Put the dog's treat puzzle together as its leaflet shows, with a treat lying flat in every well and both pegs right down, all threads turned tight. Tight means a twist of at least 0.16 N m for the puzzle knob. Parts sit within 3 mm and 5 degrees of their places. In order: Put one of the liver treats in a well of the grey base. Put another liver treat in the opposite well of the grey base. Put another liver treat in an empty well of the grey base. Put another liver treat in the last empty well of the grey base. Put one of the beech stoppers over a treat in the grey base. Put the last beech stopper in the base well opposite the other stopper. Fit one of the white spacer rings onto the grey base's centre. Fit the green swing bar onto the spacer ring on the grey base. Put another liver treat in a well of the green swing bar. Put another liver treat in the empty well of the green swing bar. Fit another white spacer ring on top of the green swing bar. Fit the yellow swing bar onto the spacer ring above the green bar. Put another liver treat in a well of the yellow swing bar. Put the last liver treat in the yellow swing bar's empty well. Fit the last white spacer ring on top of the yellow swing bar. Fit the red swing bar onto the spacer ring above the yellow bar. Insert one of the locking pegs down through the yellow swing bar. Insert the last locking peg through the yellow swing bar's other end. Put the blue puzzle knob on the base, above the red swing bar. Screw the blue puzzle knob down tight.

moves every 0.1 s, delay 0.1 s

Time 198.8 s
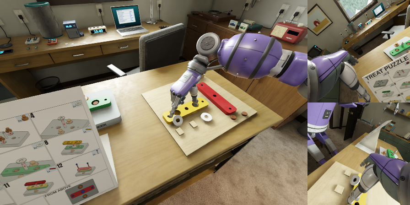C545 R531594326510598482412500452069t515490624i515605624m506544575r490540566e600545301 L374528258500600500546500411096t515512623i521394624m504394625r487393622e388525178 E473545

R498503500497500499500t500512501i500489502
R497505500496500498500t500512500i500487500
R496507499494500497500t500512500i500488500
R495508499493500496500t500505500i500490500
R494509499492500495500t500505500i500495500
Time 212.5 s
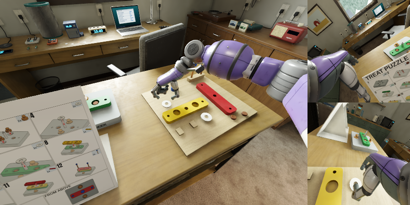C545 R516603349500598478400500500032t516514615i516577608m506544574r490540566e588551308 L374528258500600500546500411096t515512623i521394624m504394625r487393622e388525178 E473545

R503505501498498500500t500503495i500499501m500500499r500500499
R502505501t500505497i500497501m500500497r501500497e497499502
R502505501499499500500
R502505501t500499497i500501498m500500501r500500501
R501506500500499499500t500498500i500502500
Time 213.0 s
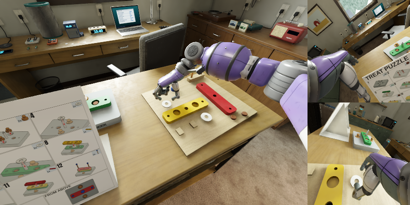C545 R517606350500597476400500498027t516517609i516576609m506544572r490540564e587551309 L374528258500600500546500411096t515512623i521394624m504394625r487393622e388525178 E473545

R501505500t500501499i500498498m500500499r500501500
R500504500t500499499i500501499m500500501r500500501
R500503500
R500502500
hold
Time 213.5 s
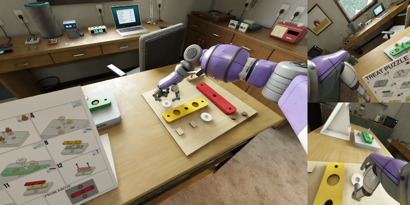C545 R518608350501597476400501497030t516515607i516578607m506544574r490540566e587552309 L374528258500600500546500411096t515512623i521394624m504394625r487393622e388525178 E473545

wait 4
R500504500
R499507500
R499509500
R500510500
R500509500
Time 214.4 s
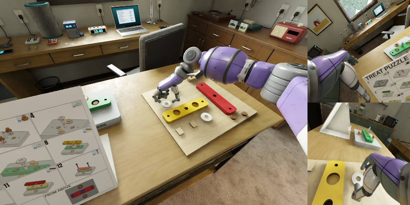C545 R517612350501597476400501497030t516515607i516578607m506544574r490540566e586553309 L374528258500600500546500411096t515512623i521394624m504394625r487393622e388525178 E473545

R500506500
hold
R500501500
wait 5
Rt500500499
hold
hold
Rt500505499i500495500
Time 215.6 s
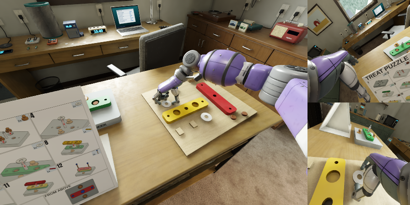C545 R517613350501597476400501497030t516516607i516578607m506544574r490540566e586554309 L374528258500600500546500411096t515512623i521394624m504394625r487393622e388525178 E473545

hold
Rt501505500i501495500
Rt501503500i501495500
Rt500499500i500499500
Rt500502499i500497499m500500498r500500498
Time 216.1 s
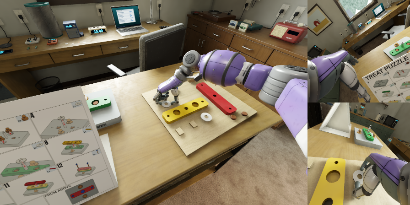C545 R517613350501597476400501497024t517519607i517573608m506544574r490540566e586554309 L374528258500600500546500411096t515512623i521394624m504394625r487393622e388525178 E473545

R500501500t500503499m500500497r500500497
Rt500504499i500496499m500500497
Rm500500497r500500497
Rm500500497r500500497
Rm500500497
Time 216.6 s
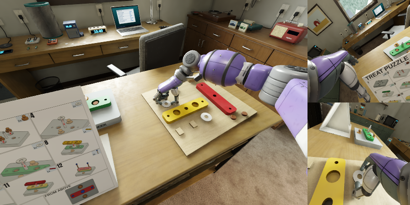C545 R517613350501597476400500497023t516520607i517573607m506544569r490540561e586554309 L374528258500600500546500411096t515512623i521394624m504394625r487393622e388525178 E473545

Rm500500497r500500497
hold
Rm500500497r500501498
hold
hold
R500498500m500501499r500501499
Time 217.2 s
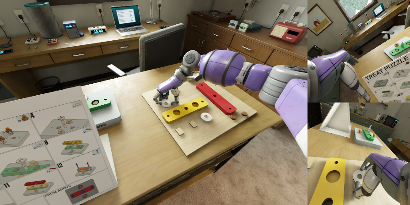C545 R517613350501597476400500497023t516520607i517573607m506544565r490541558e586554309 L374528258500600500546500411096t515512623i521394624m504394625r487393622e388525178 E473545

R500496500
R500493500
R500491500
R499489500
R498487500
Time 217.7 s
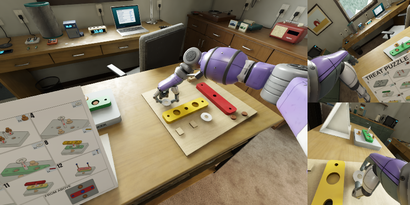C545 R517609350501597476400501497023t516520606i516573608m506545564r490542557e586553309 L374528258500600500546500411096t515512623i521394624m504394625r487393622e388525178 E473545

R490483499499501500500
R480480497499502501500
R468479495500503500500
R458478493500504500500
R452479492500505500500e479494511
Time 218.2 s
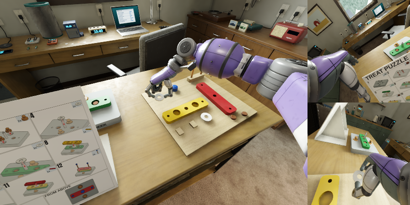C545 R504599348500597476400500502023t516520606i516573608m506545564r490542557e581551312 L374528258500600500546500411096t515512623i521394624m504394625r487393622e388525178 E473545

R450481492500505500500e475493512
R448482492500504500500e470494512
R448484492500504501500e469496510
R448484491500505501500e466495510
R447485491500505500500e462493509
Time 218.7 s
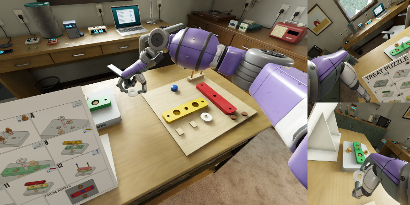C545 R473588343497597475401500511023t516520606i516573608m506545564r490542557e565547318 L374528258500600500546500411096t515512623i521394624m504394625r487393622e388525178 E473545

R447486491500505500500
R448487492501505501500
R448488492501505501500
R448490491500504500500
R451493492500504500500e456490497
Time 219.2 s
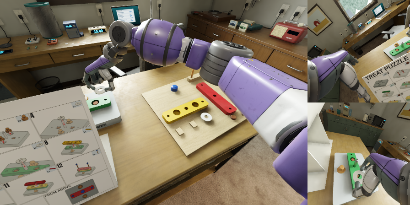C545 R447582339496597475402501519023t516520606i516573608m506545564r490542557e541544320 L374528258500600500546500411096t515512623i521394624m504394625r487393622e388525178 E473545

R455496493501504501500
R464501494501503501500
R475507496500503500500
R487511499
R495512499
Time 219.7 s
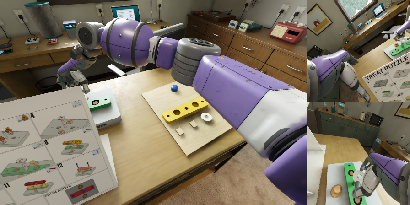C545 R430584336495597475403501524023t516520606i516573608m506545564r490542557e526543317 L374528258500600500546500411096t515512623i521394624m504394625r487393622e388525178 E473545

R500508500
R500502500501500501500
hold
hold
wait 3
R500502500
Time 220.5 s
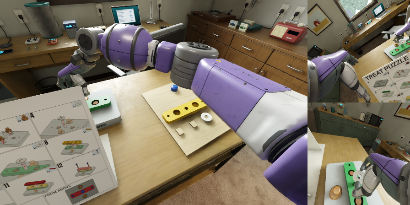C545 R430586336494597476403500524023t516520606i516573608m506545564r490542557e526544317 L374528258500600500546500411096t515512623i521394624m504394625r487393622e388525178 E473545

R500504501
R500506501
R500505500
R500505500
R500505500
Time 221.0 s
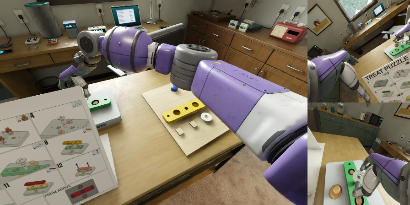C545 R430588336493597476403499524023t516520606i516573608m506545564r490542557e526545317 L374528258500600500546500411096t515512623i521394624m504394625r487393622e388525178 E473545

R500504500
R500503500
R500502500
R500502500
R500502500
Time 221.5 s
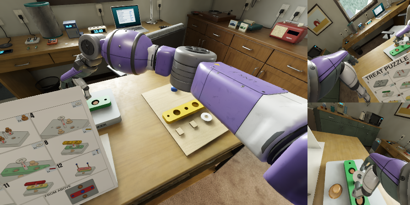C545 R430590336494597476403499524023t516520606i516573608m506545564r490542557e526546317 L374528258500600500546500411096t515512623i521394624m504394625r487393622e388525178 E473545

R500503500
R500500500
hold
hold
hold
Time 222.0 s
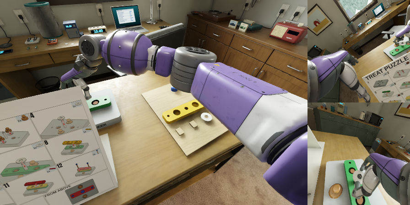C545 R430590336494597476403500524023t517520606i516573608m506545564r490542557e526546316 L374528258500600500546500411096t515512623i521394624m504394625r487393622e388525178 E473545

hold
hold
Rt499503499i501496499
Rt499501499i501498499m500500501r500500501
R500501500m500499502r500500502
R500502500m500499503
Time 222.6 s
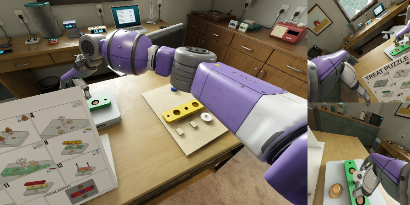C545 R430590336494597476403499524023t516520606i517573608m506544565r490542558e526546317 L374528258500600500546500411096t515512623i521394624m504394625r487393622e388525178 E473545

R500502500r500500502
R499502500
R499503500
R500503500
R500503500
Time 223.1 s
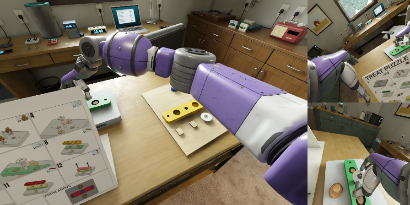C545 R430591336494597476403499524023t516520606i517573607m506544567r490542560e526547316 L374528258500600500546500411096t515512623i521394624m504394625r487393622e388525178 E473545

R500503500
R500503500
hold
hold
hold
R500501500
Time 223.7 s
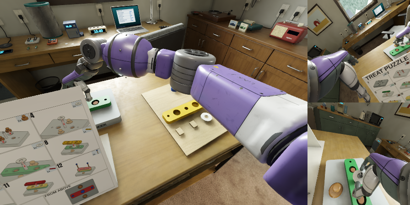C545 R430593336494597476403499524023t516520606i517573607m506544567r490542560e526548316 L374528258500600500546500411096t515512623i521394624m504394625r487393622e388525178 E473545

R500503500
R500505500
R500506500
R500505500
R500505500
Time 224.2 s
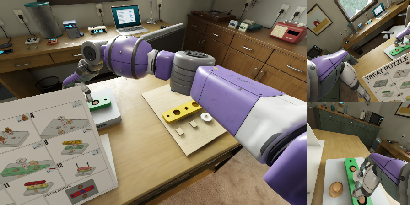C545 R430595336494597476403499524023t516520606i517573607m506544567r490542560e526549316 L374528258500600500546500411096t515512623i521394624m504394625r487393622e388525178 E473545

R500505500
R500505500
R500505500
R499506500
R499505500
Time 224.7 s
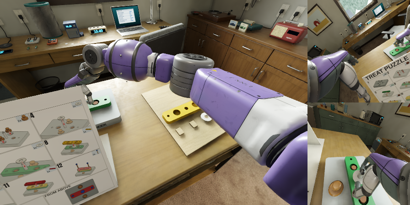C545 R430597336494597476403500524023t516520606i517573607m506544567r490542560e525550316 L374528258500600500546500411096t515512623i521394624m504394625r487393622e388525178 E473545

R500505500t500502500
R500506500
R500506500i500497500
R500504499
hold
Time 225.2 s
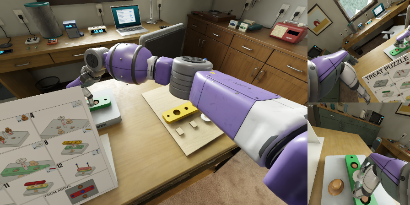C545 R430600336493597476403499524023t516520607i517573608m506544567r490542560e525552315 L374528258500600500546500411096t515512623i521394624m504394625r487393622e388525178 E473545

R500500500
Rt501503499
hold
Rt500501499i500498499
Rt499500500i500499500
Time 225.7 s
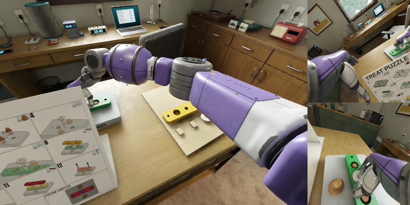C545 R430600336494597476403499524023t517520607i517573608m506544567r490542560e525552315 L374528258500600500546500411096t515512623i521394624m504394625r487393622e388525178 E473545

Rt499499500i500501500
Rt499498500i500502500
Rt499497500i500503500
Rt499496501i499503500
Rt500497501i500504500
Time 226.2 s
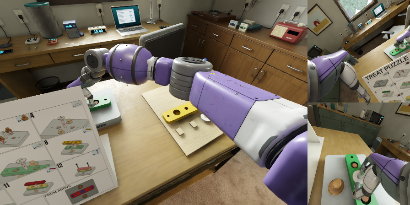C545 R430600336494597476403500524027t515517607i517576608m506544567r490542560e525552315 L374528258500600500546500411096t515512623i521394624m504394625r487393622e388525178 E473545

Ri500503500
hold
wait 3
R500498501
R500495502
R500492502
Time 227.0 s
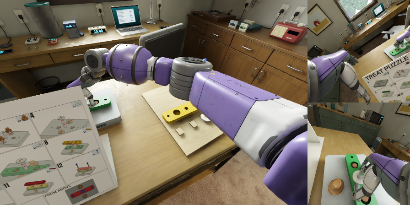C545 R430599336494597476403500524031t515515608i517578608m506544567r490542560e525551315 L374528258500600500546500411096t515512623i521394624m504394625r487393622e388525178 E473545

R500490501m500500503r500499503
R500483500i499500500m500500505r500499504
R500475500m500500505r500499504
R501472501r500499503
R503474500m500500502e502484504
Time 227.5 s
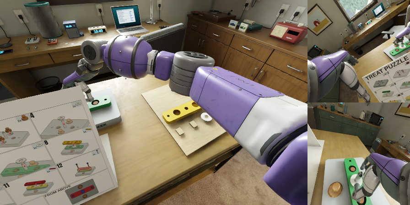C545 R430590337493597477403499524031t515515608i516578608m506544573r490541564e525547316 L374528258500600500546500411096t515512623i521394624m504394625r487393622e388525178 E473545

R508480500
R517489501
R527496501
R536499501
R538499502
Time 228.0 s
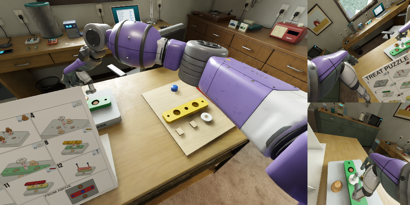C545 R441583337493597477403499525031t515515608i516578608m506544574r490540565e538544319 L374528258500600500546500411096t515512623i521394624m504394625r487393622e388525178 E473545

R536500502
R528501501e526498502
R520500500
R511499500
hold
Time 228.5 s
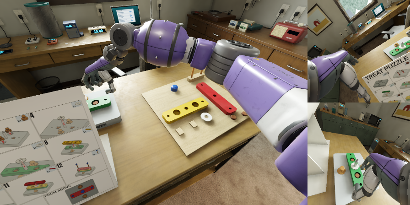C545 R454583337493597477403499525031t515515608i516578608m506544574r490540565e551544320 L374528258500600500546500411096t515512623i521394624m504394625r487393622e388525178 E473545

hold
R500500500
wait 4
Rt501500501i500501502m500500501
Rt502496508i501507510m499501512
Rt502487514i502517516m499510532
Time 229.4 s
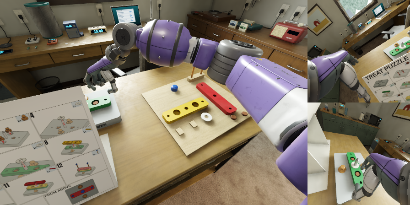C545 R455583337494597476403500524033t516514610i516581612m506543577r490540565e551544320 L374528258500600500546500411096t515512623i521394624m504394625r487393622e388525178 E473545

Rt498478514i505524512m499538546
Rt498479508i505515506m501559537
Rt499487502m501544518
Rt500494499i504502500m501525502
Rm500511499
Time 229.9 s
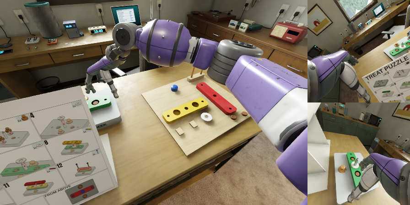C545 R455583337494597476403500524095t516490624i521604625m506598626r490540565e551544320 L374528258500600500546500411096t515512623i521394624m504394625r487393622e388525178 E473545

hold
Rm500504500
R503500500500501500500t500505501i500493501m500492500
R508501500500502500500t500510501i500489501m500488500
R516502501500504500500t500508501i500494501m500489500
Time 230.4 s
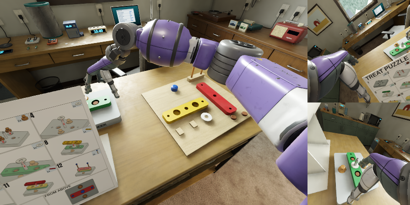C545 R456583337493597476403499525095t516491624i524601625m506601625r490540565e553544320 L374528258500600500546500411096t515512623i521394624m504394625r487393622e388525178 E473545

R525502502500506499500t499506500i500496500m500495500
R534503502500509499500t499502500i500499500m500499500
R542504502500511500500t500506501i500496500m500498500r500500499
R548504502500513500500t500501500i500498500m500499500r500500501
R552505502500514499500t500504500i500499500m500498500r500501500e551494483
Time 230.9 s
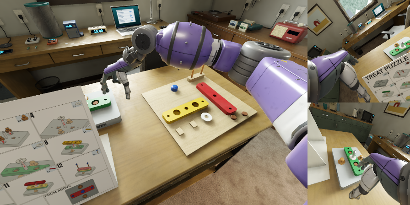C545 R473585338490597478408500540077t515501625i524594626m506593625r490540565e574544316 L374528258500600500546500411096t515512623i521394624m504394625r487393622e388525178 E473545

R552505503500514499500t500499500m500501500r500500501
R552505503500513499500t500499500
R553506502500513499500
R553506502500514499500
R551506502501514500500
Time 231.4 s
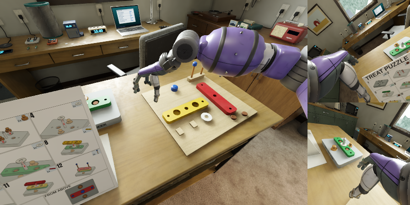C545 R501588340486597482422500563078t515501625i524593626m506594625r490540566e598541302 L374528258500600500546500411096t515512623i521394624m504394625r487393622e388525178 E473545

R551507503501513499500
R551508503500513499500
R551509502500513499500
R548511501500513499500
R543513502500512499500
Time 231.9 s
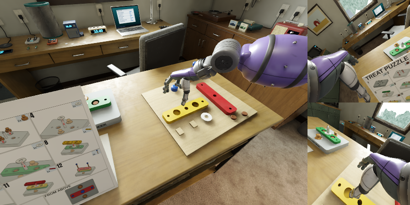C545 R531592341483598488442500582078t515501625i524593626m506594625r490540566e615535284 L374527258500600500546500411096t515512623i521394624m504394625r487393622e388525178 E473545

R535516502500510499500
R522517501500508500500
R512517501500505500500
R505515500
R501510500
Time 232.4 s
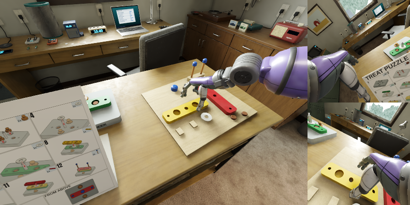C545 R543601342481598490453500588078t515501625i524593626m506594625r490540566e618533278 L374528258500600500546500411096t515512623i521394624m504394625r487393622e388525178 E473545

R499504500
hold
hold
hold
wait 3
R499504500t500503500i500497500m500495500
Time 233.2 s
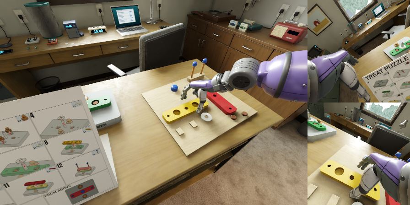C545 R542602342482598490453500588078t515501625i524593626m506594625r490540566e618533279 L374527258500600500546500411096t515512623i521394624m504394625r487393622e388525178 E473545

R499509499500501500500
R499512499t500503500i500497500m500495500
R499513500t500503500i500497500m500495500
R500511500t500503500i500497500m500495500
R500507500t500503500i500497500m500495500
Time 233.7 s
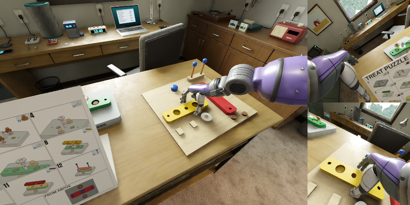C545 R542608341482598490454500589067t515505625i524588626m506586625r490540566e617535280 L374528258500600500546500411096t515512623i521394624m504394625r487393622e388525178 E473545

R500504500t500503500i500496500m500495500
Rt500503500m500495500
Rt500503500i500496500
R501502499499501499500t500503500i500496500m500495500
Rt500503500i500496500
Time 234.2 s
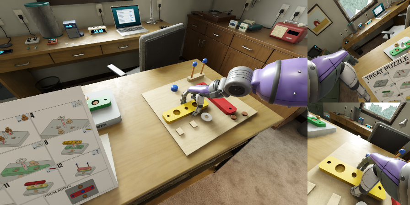C545 R542608342481598491454499589059t515509625i524583626m506583625r490540566e617535281 L374528258500600500546500411096t515512623i521394624m504394625r487393622e388525178 E473545

Rt500504500i500496500m500495500
Ri500495500m500495500
Rt500504500i500495500m500495500
Rt500504500i500500499
Rt500499500m500495500
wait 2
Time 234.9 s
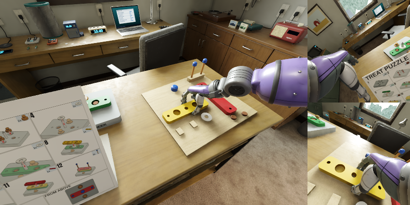C545 R542608342482598491454499589054t515512625i524580625m507581626r490540566e617535281 L374528258500600500546500411096t515512623i521394624m504394625r487393622e388525178 E473545

Rt500505499i500498500m499498499
Rt501514498i499494500m499493498r500500498
Rt501522496i499489499m499489497r500500497
Rt501522496i499488499m500489498r500500497
Rt501523496i499486498m500488498r500500497
Rr500500497
R500499500r500500497
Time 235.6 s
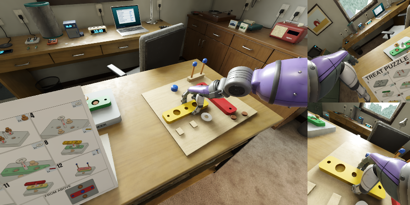C545 R542608342482598491455500589048t515515624i524579625m507579625r490540562e617535281 L374528258500600500546500411096t515512623i521394624m504394625r487393622e388525178 E473545

R500496499r500500497
R499492500
R497487500r500501497
R489483500
R479481499
